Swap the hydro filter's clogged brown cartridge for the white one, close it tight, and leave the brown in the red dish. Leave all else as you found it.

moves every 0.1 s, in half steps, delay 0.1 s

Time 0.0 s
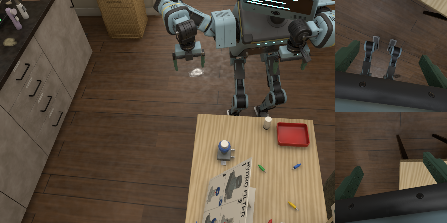C553 R493759494500600500600500505110e470720566 L602761480499600500400499495110e675727495

hold
B503498498
B510493494
B519487489
B528480484
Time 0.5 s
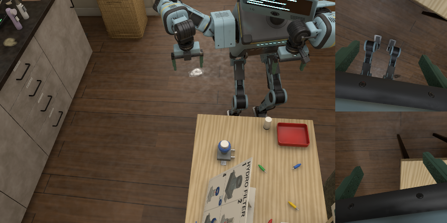C553 R491759493499600500600501504110e469720565 L599760477499600500400499496110e673727493

B535474479
B541469475
B545467473
B547465472
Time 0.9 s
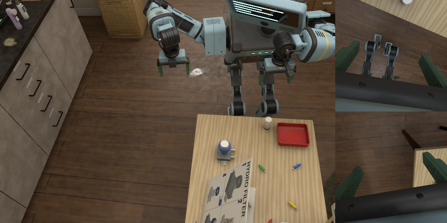C553 R473759484500600500600500497110e458720558 L580761461499600500400499503110e657727473

B547465472
B545467473
B541470475
B536474478
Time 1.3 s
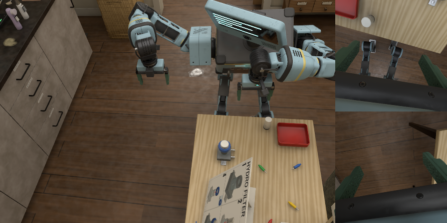C553 R450760473500600501599500489110e441720549 L555761442499600500401499511110e633727448

B529479483
B521485488
B511492493
hold
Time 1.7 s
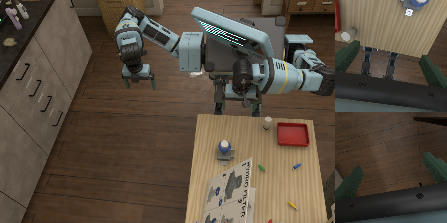C553 R437760468500600501599500484110e430720544 L540761432499600500401499516110e616727433

hold
hold
hold
hold
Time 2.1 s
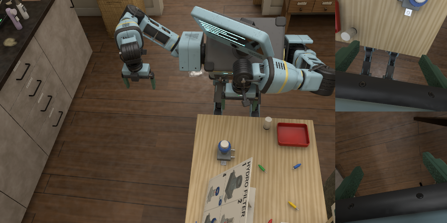C553 R437759469500600501599500484110e430720544 L540761432499600500401499516110e615727432

hold
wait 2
R498502501
R496504502497502497500
R492506501496504495500
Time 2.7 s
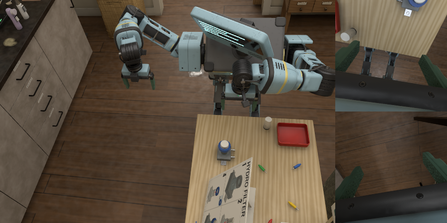C553 R437759469500600501599500484110e430720544 L540761432499600500401499516110e615727432

R489510500495506493500e484526509
R489514500493508492500e480536508
R489518500492508490500e476544510
R488522496491508489500e475550508
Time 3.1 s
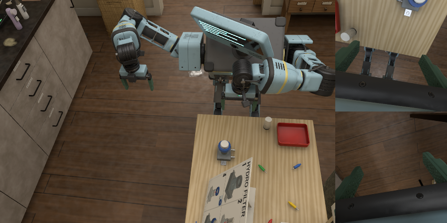C553 R435762469505600496598495479110e427725546 L540761432499600500401499516110e615727432

R490526491491508489500e474556504
R495528487490508487500e472562501
R499530481489508485500e470568495
R505532474488506486500e471574486
